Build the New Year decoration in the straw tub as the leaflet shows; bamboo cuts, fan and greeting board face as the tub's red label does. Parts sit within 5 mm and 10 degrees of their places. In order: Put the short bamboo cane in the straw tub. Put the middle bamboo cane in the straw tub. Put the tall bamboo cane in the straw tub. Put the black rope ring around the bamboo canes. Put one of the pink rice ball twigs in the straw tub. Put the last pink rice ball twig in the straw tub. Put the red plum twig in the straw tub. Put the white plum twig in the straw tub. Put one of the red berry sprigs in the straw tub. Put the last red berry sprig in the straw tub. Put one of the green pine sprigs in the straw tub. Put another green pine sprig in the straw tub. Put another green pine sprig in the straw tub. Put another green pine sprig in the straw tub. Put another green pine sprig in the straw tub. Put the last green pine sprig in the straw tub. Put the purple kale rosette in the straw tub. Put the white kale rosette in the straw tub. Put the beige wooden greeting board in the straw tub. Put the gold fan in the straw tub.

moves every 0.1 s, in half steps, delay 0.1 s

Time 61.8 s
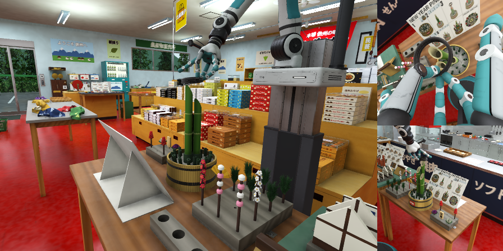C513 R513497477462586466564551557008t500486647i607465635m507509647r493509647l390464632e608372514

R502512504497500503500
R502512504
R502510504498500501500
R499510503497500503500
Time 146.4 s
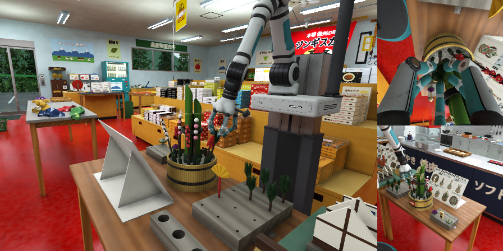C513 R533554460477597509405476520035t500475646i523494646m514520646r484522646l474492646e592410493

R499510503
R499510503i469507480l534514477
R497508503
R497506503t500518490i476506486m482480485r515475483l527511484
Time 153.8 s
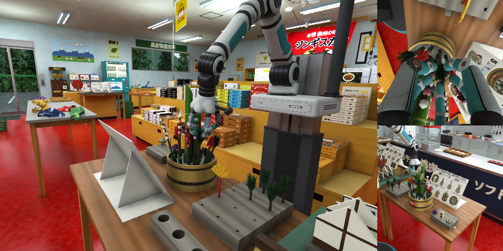C513 R514549441493597523401491507036t500476646i524492646m516522646r484521646l477493646e577424479

R501510506
R501510506
R501508506
R501508506
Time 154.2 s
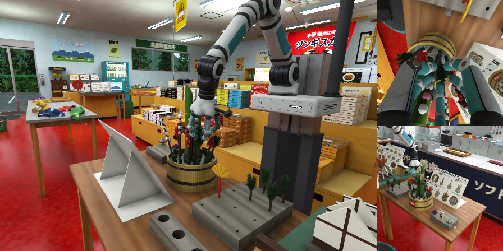C513 R514551442493597523401491507036t500476646i524492646m516522646r484521646l477493646e577424479

R500508504
R500508504i469513478r522473476l532512477
R501508506
R501510506
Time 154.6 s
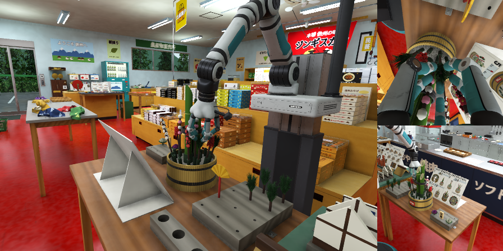C513 R514554442493597523401491507036t500476646i524492646m516522646r484521646l477493646e576425478

R500508504m477471477
R500508504
R501508506
R501510506
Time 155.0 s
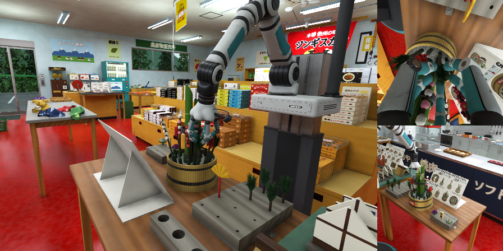C513 R514556443493597523401491507036t500477646i524492646m516522646r485522646l477493646e575426478

R500508504t500513494i483507491m487484491r512485491l518506491
R500504504t500499500i499500500m500499500r500499500l501500500
Ri501500500m501500500r500501500l499500500
hold
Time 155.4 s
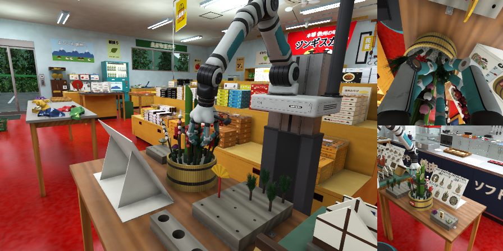C513 R514558443493597523401491507037t500476646i525492646m517523647r484522646l476493647e574427477

Rt500500499i500500499m500500499r500500499l500500499
Rt500499499i500500499m500500499r500500499l500500499
Rt500496499i503499499m502503499r498503499l497499499
Rt500496500i504499500m502503500r498503500l496499500
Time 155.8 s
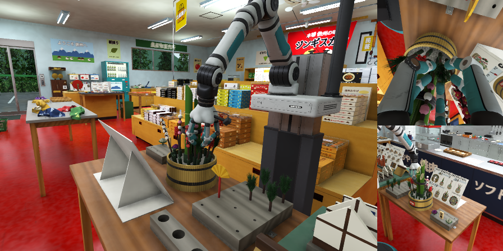C513 R514558443493597523401491507041t500474646i527491646m518524646r483524646l475492646e574427477

Rt500497500
Rt500498501i502500501m500501501r499501501l497499501
Rt500498501m499499501r500500501
Rm499499500
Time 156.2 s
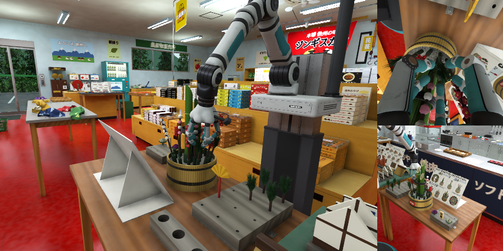C513 R514558443493597523401491507048t500470646i530490646m520527647r481527646l471491646e574427477

R500490500
R503472497
R504456494
R505448491
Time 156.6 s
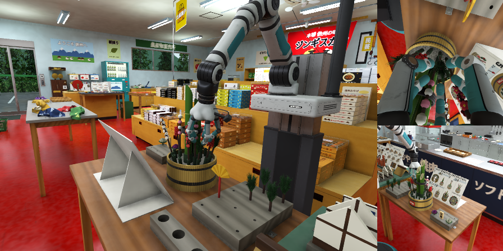C513 R514554442493597523401491507048t500469647i530490646m519526647r481526647l470491647e575426478

R506446489
R510446484
R521458478497502499500
R540484467493502499500
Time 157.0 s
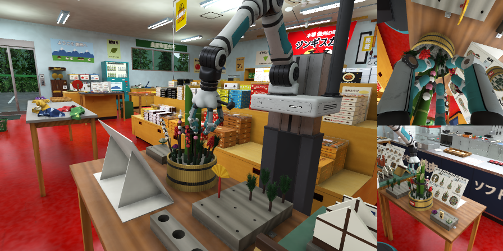C513 R516543439493597523401491507048t500469647i530490646m519526647r481526647l470491647e580421480

R557510457489502496500t500497500i503499500m501502500r498502500l497498500
R569526449488504497500t500496500l496498500
R577536446488504497500t500497500m501502500l497499500
R580540449487504495500
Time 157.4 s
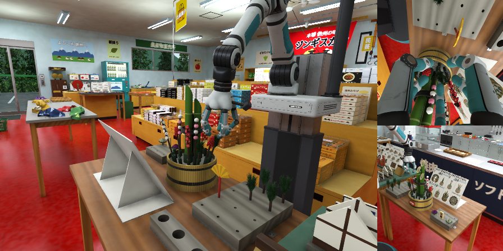C513 R529546428495599516401494510052t500466647i532490646m520527647r480528647l468489647e585420478

R578540450485504496500
R578540450485504496500
R573542452485504496500
R563544459488504497500
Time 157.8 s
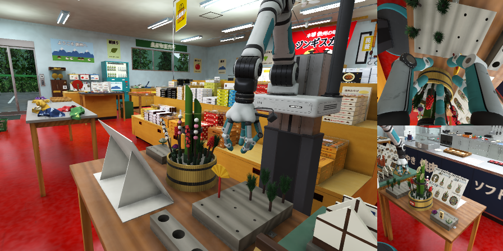C513 R547555416498600506401498513053t500465647i533489646m520528647r480528647l467489647e589421473

R548542470490502498500
R528538483
R511528495
R503512501497500499500
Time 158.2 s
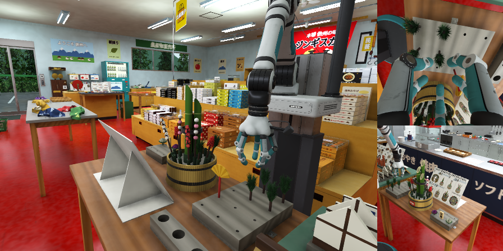C513 R555565410500600501401499515053t500465647i533489646m520528647r480528647l467489647e590424467

hold
hold
hold
R502516504
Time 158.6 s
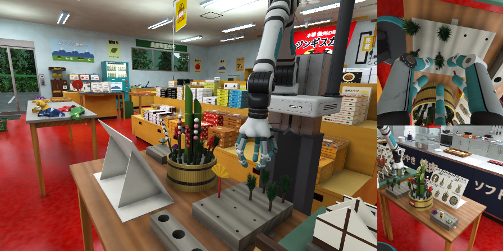C513 R556566410500600500401500515053t500465647i533489646m520528647r480528647l467489647e590425466

R502536505
R502546505
R502546504t500502500i499500500m499499500r501498500l502500500
R501536502t500505500i496501500m497496500r503496500l505502500
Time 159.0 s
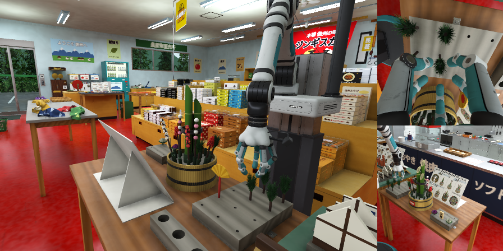C513 R556574410500600500401500515053t500465647i533489646m520528647r480528647l467489647e588429463

R501524502t500505500r503496500
R502512504t500505500i496501500m497496500r503496500l505502500
Rt500505500i496501500m497496500r503495500l505502500
Rt500505500i496502500m497496500r503496500l505501500
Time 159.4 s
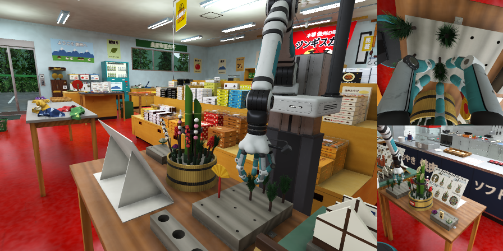C513 R556579410500600500401500515043t500471647i529490646m517524647r482524647l472491647e586432460

Rt500505500i496502500m497496500r503495500l505501500
Rt500500499i495502500m500499500r501499500l501500500
Rt500500499i495501500
Rt500511495i487504494m491487493r509487493l514505493
R499496503t500521490i476508486m483477485r517477484l527509484
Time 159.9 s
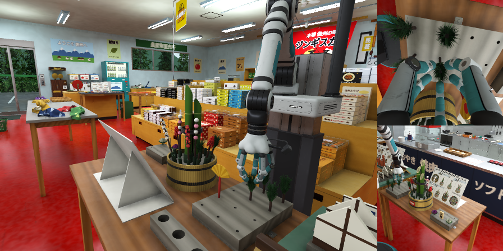C513 R556579410500600500401500515039t500473647i526492647m516522647r484522648l474492647e586432460

R499478503i476508484m483477484r517477483l528509483
R501458502i476507486l526509485
R502444504
R499440503i477507486r517478484
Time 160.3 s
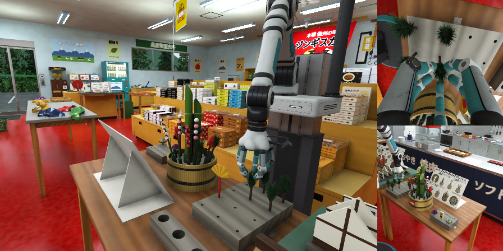C513 R556574410500600500401500515034t500475646i524493646m515521646r485520647l476492646e587430462

R494436505502504499500
R484436509504506498500
R461436520506514499500
R439440530510522498500t500520490i475507485m483477484r518477483l527509483
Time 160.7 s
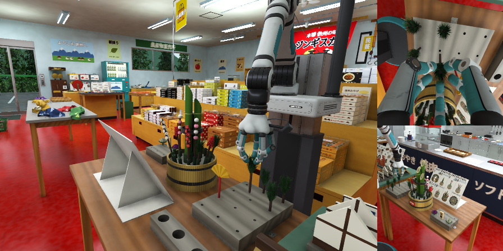C513 R554561411500600501401500517034t500475646i524493646m515521646r485520647l476492646e590423469

R426444535512526497500t500521489i474508483m482476482r519475481l529510482
R420450536513528499500t500523487i471509480m481473479r520473478l532511479
R417454535513528501500t500525485i468510477m479471476r522470475l535511475
R415458531512528501500
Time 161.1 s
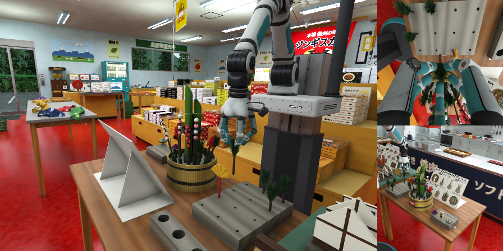C513 R539549418503600509406500535034t500476646i524493646m515521646r485520646l476492646e586421474

R412462524509530500500
R408468515507530501500i468509478l534512476
R404472506504528505500
R402476502502528505500
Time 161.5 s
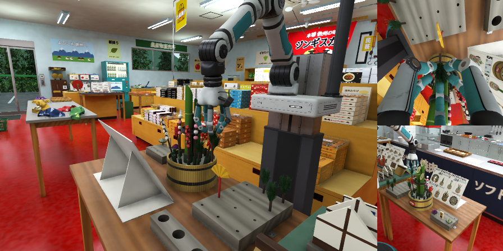C513 R519541422505599515417496555034t500476646i524493646m514521646r485520646l477492646e578426475

R402478507501530506500
R404482517500532504500
R414486534503532503500
R426494555505532502500
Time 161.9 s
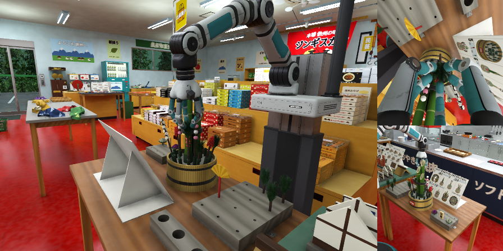C513 R498536424506599515432493573034t500476646i524493646m514521646r485520646l476492646e567435474

R451504570506530499500
R474514580507528497500
R495528568506522495500
R507540550506514495500
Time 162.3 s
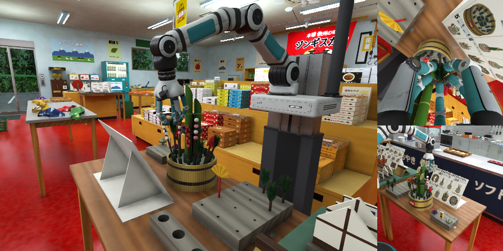C513 R486537438511598518450490586034t500476646i524493646m514521646r485520646l476492646e560440478

R510542528504506498500
R508532514
R505516506
R502504504500500500500
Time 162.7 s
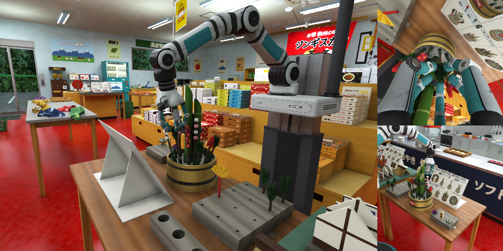C513 R487546445514597520456488589034t500476646i524493646m514521646r485520646l476492646e558441480

hold
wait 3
R503498501
hold
hold
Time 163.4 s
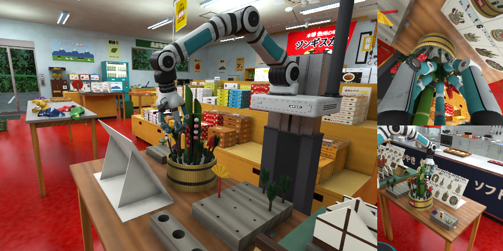C513 R488546445514597520456488589034t500476646i524493646m514521646r485520646l476492646e558441480

hold
R503500503
R504504505
R504506505t499525486i468508478m480471477r523471475l534513475
R504508505
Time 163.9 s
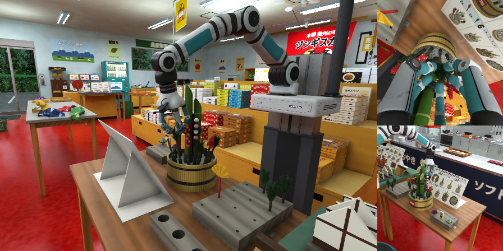C513 R488547445514597520456488589034t500476646i524493646m514521646r485520646l476492646e558441480

R504508505
R502508504
R502508504
R502510505
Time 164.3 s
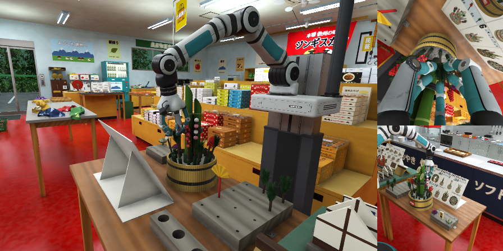C513 R488549445514597520456488589034t500476646i524493646m515520646r485520646l476493646e558441480

R502508505
R502508505
R504508505
R503508503
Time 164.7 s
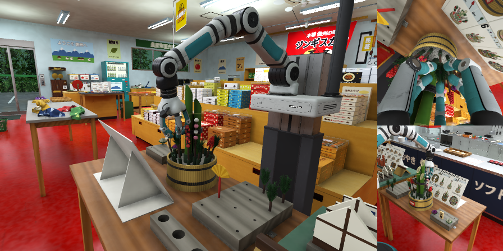C513 R489552446514597520456488589034t500476646i524493646m515520646r485520646l476493646e557442480

R502508504
R502508505
R502508505
R502508504
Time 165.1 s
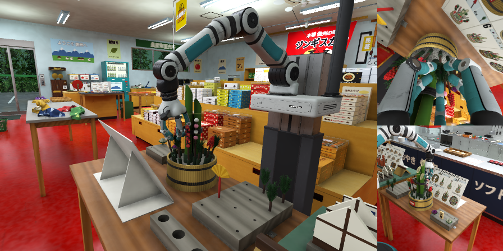C513 R489554447514597520456488589034t500476646i524493646m515520646r485520646l476493646e557442480

R502508504
R502508505
R502510505
R504510505
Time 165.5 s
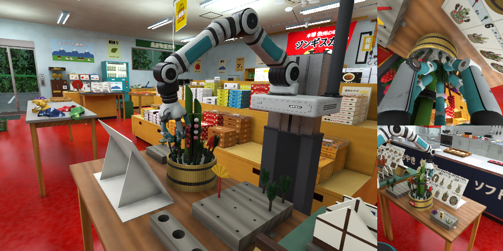C513 R489556447514597520456488589034t500476646i524493646m515520646r485520646l476493646e556443479

R503506503t500513494i482505491m488484491r512483490l519507490
R502502504t500499500i499500500m500499500r500499500l501500500
R502502504i501500500m500501500r500501500l499500500
hold
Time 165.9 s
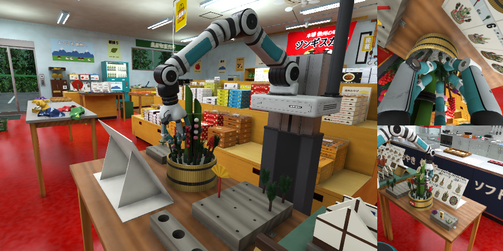C513 R490558447514597520456488589036t500474646i525492646m515521647r484521647l475492647e556443479

Rt500500499i500500499m500500499r500500499l500500499
Rt500499499i500500499m500500499r500500499l500500499
Rt500495500i504498500m503503500r498503500l496499500
R501498502t500494500i505498500m503504500r497505500l495498500
Rt500496501r497504500
R500488500r499502500
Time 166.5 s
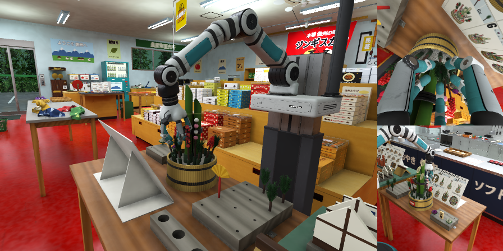C513 R490558447514597520456488589044t500470646i528491646m518524646r482524647l472491646e556444479

R497470497i500500501
R495454494
R494448492
R495440489498502501500
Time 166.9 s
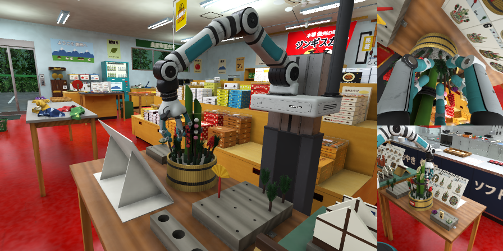C513 R489553446514597520456488589049t500468647i531490647m519526646r481526647l469490647e557442480

R499428487499504503500
R510424484498508505500
R530434480496510506500m500499500
R555454475494512507500
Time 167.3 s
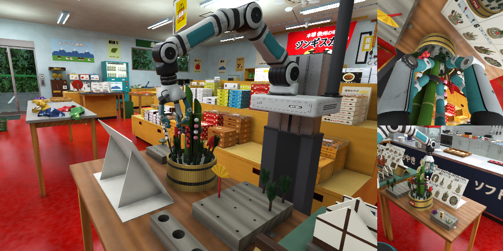C513 R489538443512598518459488591049t500468647i530490647m519526646r481526647l469490647e561436481

R579474471496514506500
R592494472495514504500t500497500i503499500m501502500r498502500l498499500
R596508474495514504500
R597518476495514504500
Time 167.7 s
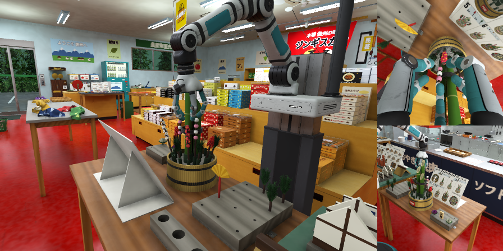C513 R505532437509599514469490594049t500468647i530490647m519526646r481526647l469490647e573425482

R595526477495512504500
R594532480497512503500l499500500
R592534481495512504500
R592534481495512504500
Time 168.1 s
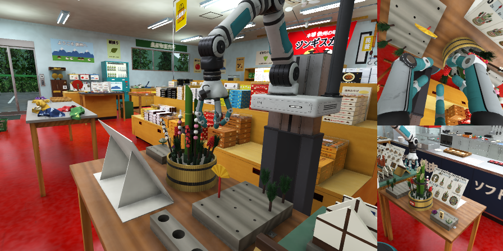C513 R526538431506599510479491597053t500465647i533489647m520528646r479528647l467489647e583418482

R593534482495512504500
R591536483495512502500
R591538483493512503500
R589540484493512503500
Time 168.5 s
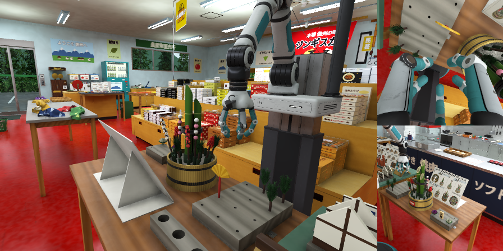C513 R546546426504600507488494599053t500465647i533489647m520528646r479528647l467489647e591415481

R590544486493510503500
R580546488495510502500
R566548490495508502500
R543546494496506502500
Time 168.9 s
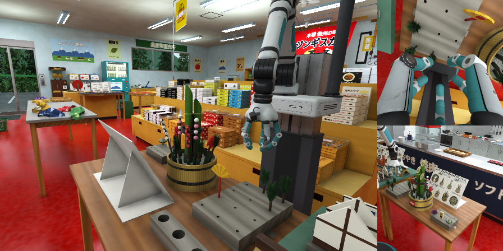C513 R565556422501600502497498600053t500465647i533489647m520528646r479528647l467489647e597415477

R523540498
R510528502
hold
hold
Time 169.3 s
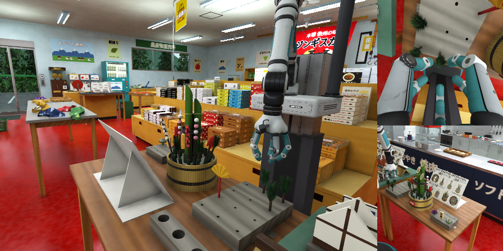C513 R572565421500600501499499600053t500465647i533489647m520528646r479528647l467489647e597418472

hold
hold
R500516504
R501536506
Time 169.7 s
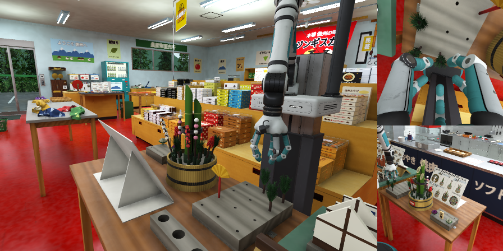C513 R572566421500600501499499600053t500465647i533489647m520528646r479528647l467489647e597418472

R502546505
R502544504t500502500i497501500m499499500r501498500l502500500
R501536502498500501500t500505500i494502500m497496500r503496500l505502500
R499526503t500505500
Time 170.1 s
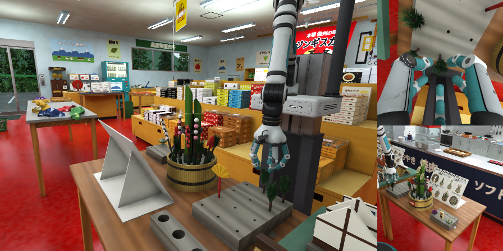C513 R572575422500600501499499600053t500465647i533490647m520528646r479528647l467489647e594423466

R500512504t500505500i494502500m497496500r503496500l505502500
R501502502t500505500i494502500m497496500r504496500l505502500
R501498502t500505500i494502500m497496500r503496500l505501500
Rt500505500i497501500m497496500r504495500l505501500
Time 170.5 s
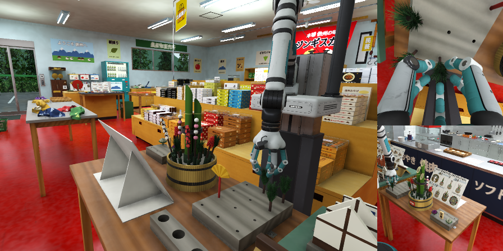C513 R572579422500600500499500600042t500472647i526492647m517523647r483524647l472491647e593426464

Rt500505498i492503496m496494497r505493497l507502497
Rt500514492i478507487m488483489r513482488l521507488
Rt500523486i467511477m481473479r520472478l532510479
R501494502t500525485i464511475m479472477r522470475l535511476
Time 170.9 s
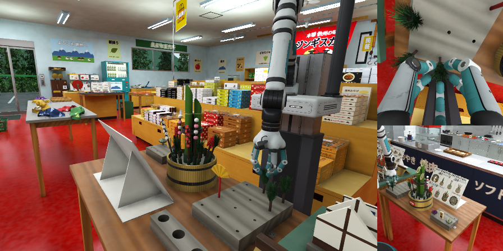C513 R572579422500600500499500600037t500474647i524492647m516521646r484522647l474492647e593426464

R501476502r521470476
R501456502i466511476l534511477
R499444503m479474478
R499438503
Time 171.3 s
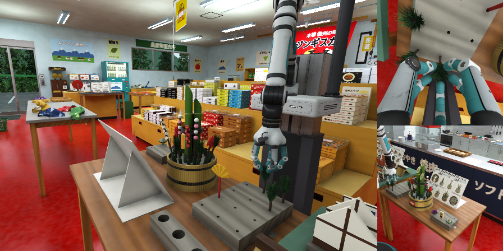C513 R572574422500600500499500600035t500475646i523493646m516520646r485522646l475492646e595423467

R491432504
R477430504502500499500
R450434505504500498500
R424440506504498498500
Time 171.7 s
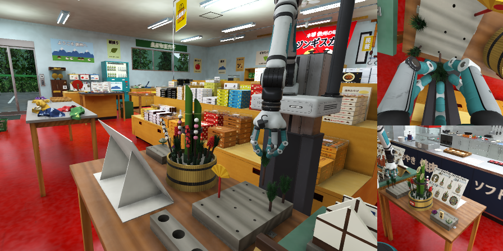C513 R569560422500600500499500600035t500475646i523493646m516520646r485522646l475492646e598416476

R408448506504498498500
R405454508504498500500
R405458508504498500500m478475478r520470476
R405460508504498500500
